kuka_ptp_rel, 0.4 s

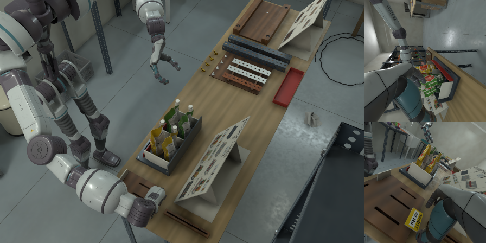R joints 68 32 -50 41 96 -87 -95, 795 -336 40, 0 3 -100, -7 100 3, 46, tips 21 13 153, 22 104 155, 9 55 93. L joints 9 70 -15 134 68 -32 -70, 535 233 204, 82 -6 -58, 8 100 0, 89, tips 21 -3 153, 30 -113 154, 6 -113 154. Torso joints 562. Base. Camera 1216 -812 1499, -30 51 -81, 87 50 -1

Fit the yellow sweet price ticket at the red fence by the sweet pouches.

R: PTP_REL {A1 -0.26, A2 -0.48, A3 -0.12, A4 -0.98, A5 -0.53, A6 0.43, A7 -0.75}
R: GRIP(45.8)
R: SET_thumb({thumb_x -0.1, thumb_y -4.1, thumb_z 0.0})
R: SET_index({index_x 0.0, index_y 2.3, index_z 0.0})
R: SET_middle({middle_x -0.5, middle_y 0.0, middle_z 1.3})
L: PTP_REL {A1 -0.05, A2 0.02, A3 0.04, A4 0.05, A5 -0.06, A6 0.01, A7 0.05}
L: GRIP(89.4)
